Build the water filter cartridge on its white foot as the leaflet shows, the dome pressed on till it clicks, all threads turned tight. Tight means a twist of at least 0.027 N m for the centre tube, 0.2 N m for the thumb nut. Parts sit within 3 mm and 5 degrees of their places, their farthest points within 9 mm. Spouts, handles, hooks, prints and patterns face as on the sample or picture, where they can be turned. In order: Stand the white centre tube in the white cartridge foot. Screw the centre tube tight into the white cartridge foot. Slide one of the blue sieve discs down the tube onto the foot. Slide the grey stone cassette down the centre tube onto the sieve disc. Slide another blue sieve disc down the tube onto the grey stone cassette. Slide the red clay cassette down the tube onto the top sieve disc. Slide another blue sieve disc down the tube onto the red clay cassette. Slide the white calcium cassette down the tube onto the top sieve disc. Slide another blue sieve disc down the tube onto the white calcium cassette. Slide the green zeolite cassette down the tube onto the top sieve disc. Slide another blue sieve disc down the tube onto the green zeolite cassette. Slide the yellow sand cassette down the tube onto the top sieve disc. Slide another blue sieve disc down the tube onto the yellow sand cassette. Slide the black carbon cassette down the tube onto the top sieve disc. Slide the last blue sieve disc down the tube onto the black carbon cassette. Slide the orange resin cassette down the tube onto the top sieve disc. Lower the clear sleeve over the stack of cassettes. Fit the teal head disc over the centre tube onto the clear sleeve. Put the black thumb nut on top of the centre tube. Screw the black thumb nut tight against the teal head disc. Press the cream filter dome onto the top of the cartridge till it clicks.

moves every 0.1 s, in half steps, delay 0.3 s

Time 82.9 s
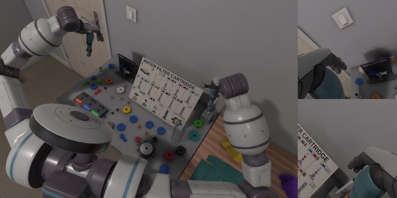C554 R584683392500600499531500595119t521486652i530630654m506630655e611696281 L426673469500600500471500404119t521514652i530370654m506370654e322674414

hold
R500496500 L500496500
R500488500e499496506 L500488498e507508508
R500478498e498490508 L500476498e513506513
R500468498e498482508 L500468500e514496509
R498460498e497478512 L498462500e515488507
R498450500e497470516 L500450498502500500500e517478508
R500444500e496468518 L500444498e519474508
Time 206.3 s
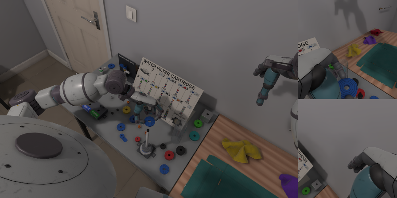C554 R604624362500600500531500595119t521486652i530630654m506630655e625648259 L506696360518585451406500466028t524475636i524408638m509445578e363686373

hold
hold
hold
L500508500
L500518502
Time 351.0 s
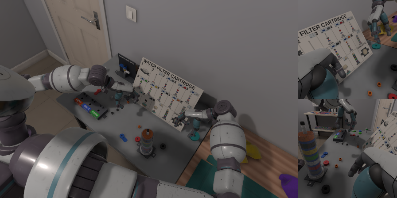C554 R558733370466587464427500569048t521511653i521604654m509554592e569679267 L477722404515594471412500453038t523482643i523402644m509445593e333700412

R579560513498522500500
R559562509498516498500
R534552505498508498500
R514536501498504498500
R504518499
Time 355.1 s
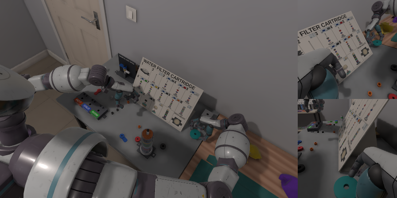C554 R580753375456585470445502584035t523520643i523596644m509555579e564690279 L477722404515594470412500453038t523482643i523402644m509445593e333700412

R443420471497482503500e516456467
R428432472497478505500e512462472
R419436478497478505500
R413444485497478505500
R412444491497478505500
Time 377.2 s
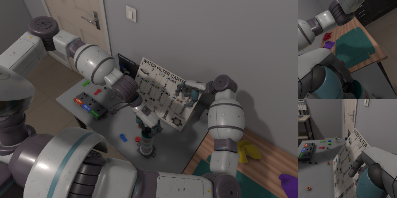C554 R551706402459588478454501589039t522517645i522598646m509554593e569681284 L505701353503600499414503551024t522464653i534421654m509419654e388629431

L504498501500572502500e549560482
L504498501500584502500
L506498499500594502500e588538464
L504498499500602502500e602520455
L505498497502606502500
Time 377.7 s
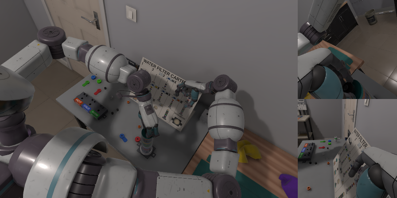C554 R551706402459588478454501589039t522517645i522598646m509554593e569681284 L505701354502600497456504590024t522464653i534421655m509419655e395641428

L505498497502608502500e612492439
L505498495502608502500e606480437
L505498495502606500500e596474437
L503498497502576502500t499487496
L503498497502536502500
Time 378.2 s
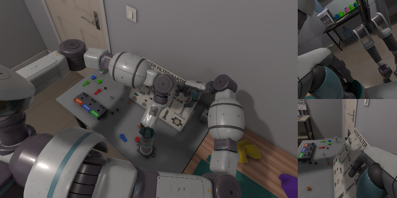C554 R551706402459588477454501589039t522517645i522598646m509554593e569681284 L505701354499600496544505590024t522464653i534420655m509418655e419646417

hold
hold
L501498496502498500500t498488497
L501498496502496500500t499495499i499503499m500503499
L501498496500496500500t501500500i500499500m500499500
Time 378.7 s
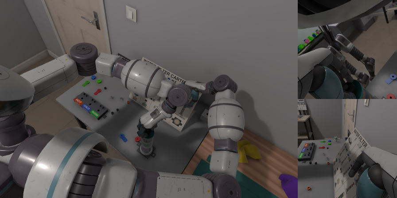C554 R551706402459588477454501589039t522517645i522598646m509554593e569681284 L506701353496600497584505554024t523464653i534420655m509418655e433643408

L500498498500494500500
L500498498500488500500t500501500i500499500m500499500
L500498498500478500500i500499500m500499500
L498500498500446500500t499502500i500498500m500498500e458506532
L498500500500412500500t499505500i500493500m500495500
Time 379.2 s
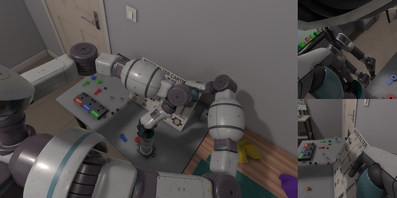C554 R551706402459588478454501589039t522517645i522598646m509554593e569681284 L506701353496600498582505557027t524465653i534419655m509417655e432643408

L497500503500394500500t498506500i499493500e403512561
L497498505498392498500t498506500i499496500
L497498503498392498500t499503500e387494557
L496500499497392497500t499500500
L498498500497402497500t500499500e403464542
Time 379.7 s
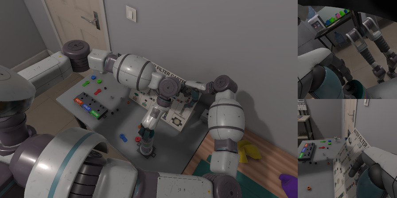C554 R551706401459588478454501589039t522517645i522598646m509554593e569681284 L506701353497600497538503592037t522470653i534413655m509413655e419646417

L498500500497414497500
L498498500499424496500t500499500
L498498500501432496500e461422512
L498498500500440498500
L498500500498446498500e483452502
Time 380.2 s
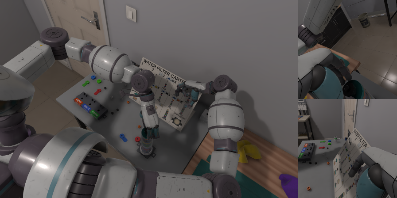C554 R551706402459588478454501589039t522517645i522598646m509554593e569681284 L505701353501600497450503587040t521472653i533412655m509412655e395638429

L498502498498444498500e482514506
L498502498500440500500e484572507
L500498500500438498500e493580503
L500498502502436498500
L500500498502428498500
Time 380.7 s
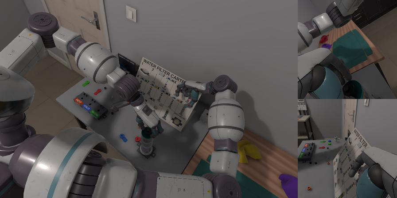C554 R551706401459588478454501589039t522517645i522598646m509554593e569681284 L505701353503600498412504547040t521472653i533412655m509412655e389626430

L503498497502418498500
L502500498502408500500e575530474
L502500498504400501500
L502500498504394501500e618524448
L503500497504392501500
